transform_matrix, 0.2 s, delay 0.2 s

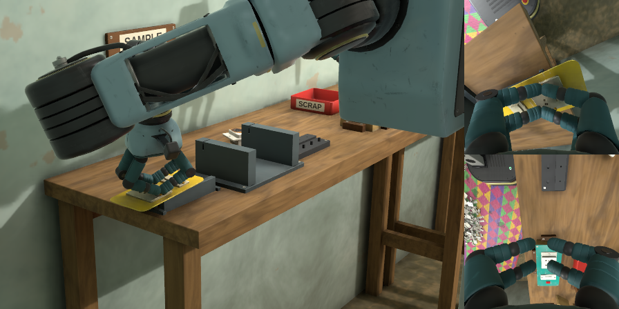R 394 -432 144, 0 0 -100, 100 0 0, 14, tips 19 -15 109, 19 15 109, -19 15 109, -19 -15 110. L 437 138 27, 10 -12 -99, 45 89 -7, 0, tips 19 6 109, 19 -6 109, -19 -5 108, -19 5 108. Base. Camera -313 898 434, 59 -75 -31, -79 -62 0
right matrix: -0.001 1.000 0.001 0.394 1.000 0.001 -0.003 -0.432 -0.003 0.001 -1.000 0.144; gripper: 0.014; thumb: 0.019 -0.015 0.109; index: 0.019 0.015 0.109; middle: -0.019 0.015 0.109; ring: -0.019 -0.015 0.110
left matrix: -0.886 0.454 0.096 0.437 0.443 0.888 -0.122 0.138 -0.141 -0.066 -0.988 0.027; gripper: 0.000; thumb: 0.019 0.006 0.109; index: 0.019 -0.006 0.109; middle: -0.019 -0.005 0.108; ring: -0.019 0.005 0.108
base: 0.000 0.000 0.000

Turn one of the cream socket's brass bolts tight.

right matrix: -0.001 1.000 0.000 0.394 1.000 0.001 -0.002 -0.432 -0.002 0.000 -1.000 0.144; gripper: 0.013; middle: -0.019 0.016 0.109
left matrix: 0.027 1.000 0.000 0.419 0.982 -0.026 -0.188 0.126 -0.188 0.005 -0.982 0.026; thumb: 0.019 -0.006 0.099; index: 0.019 0.011 0.093; middle: -0.019 0.011 0.094; ring: -0.019 -0.011 0.093
